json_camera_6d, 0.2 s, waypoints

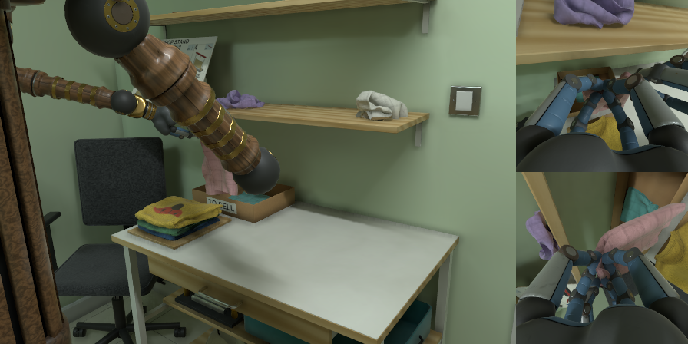R -138 -143 1531, 29 28 92, -86 50 12, 6, tips 0 -13 175, 10 1 173, 1 12 174, -10 -3 173. L -208 -159 1583, 82 24 52, 53 -65 -54, 4, tips 0 12 174, 11 3 173, -2 -12 174, -12 -1 175. Base. Camera 617, -4 -96 -28
{"right": {"position": [-0.138, -0.143, 1.531], "rotation": [0.428, 0.817, -0.386, -0.856, 0.504, 0.116], "gripper": 0.006, "thumb": [0.000, -0.013, 0.175], "index": [0.010, 0.001, 0.173], "middle": [0.001, 0.012, 0.174], "ring": [-0.010, -0.003, 0.173]}, "left": {"position": [-0.208, -0.159, 1.583], "rotation": [-0.206, -0.720, 0.663, 0.533, -0.651, -0.541], "gripper": 0.004, "thumb": [0.000, 0.012, 0.174], "index": [0.011, 0.003, 0.173], "middle": [-0.002, -0.012, 0.174], "ring": [-0.012, -0.001, 0.175]}, "base": [0.000, 0.000, 0.000]}

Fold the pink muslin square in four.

{"right": {"position": [-0.144, -0.159, 1.508], "rotation": [0.410, 0.820, -0.399, -0.869, 0.484, 0.101], "gripper": 0.000, "thumb": [0.000, 0.001, 0.166], "index": [-0.013, 0.000, 0.157], "middle": [0.000, -0.011, 0.158], "ring": [0.011, 0.000, 0.158]}, "left": {"position": [-0.215, -0.175, 1.560], "rotation": [-0.183, -0.703, 0.687, 0.565, -0.647, -0.512], "gripper": 0.000, "thumb": [0.000, -0.002, 0.165], "index": [-0.011, 0.000, 0.158], "middle": [0.000, 0.012, 0.157], "ring": [0.012, 0.000, 0.157]}, "base": [0.000, 0.000, 0.000]}
